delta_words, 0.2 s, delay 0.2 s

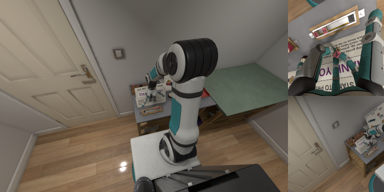R 68 698 500, 6 100 3, -47 0 88, 17, tips 0 -16 146, 107 -34 135, 10 13 146, -10 13 146, -105 -35 135. Base. Camera 818, 0 80 60, 100 0 0

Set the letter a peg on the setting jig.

R right 2 down 48 near 29 ccw 25 close 2t500500500i502499498m498499500r500500500l500500499
